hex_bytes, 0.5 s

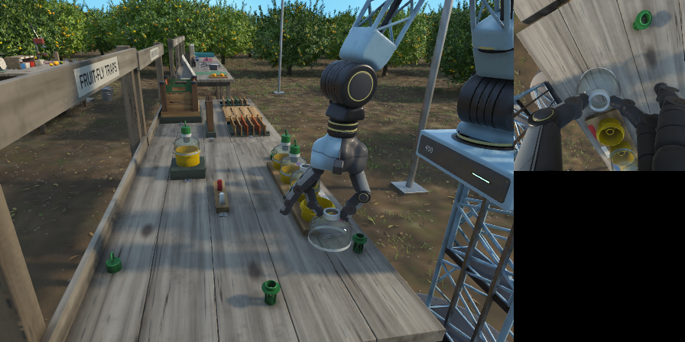R 175 364 648, -1 100 -1, -95 0 30, 32, tips 0 -29 176, 30 101 174, 0 26 178, -30 108 170. Base. Camera 518, 1 39 92, 100 -1 0

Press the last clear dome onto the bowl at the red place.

2C59637277F37FA7FDE218008008008007EB80E800800800800800800800800800
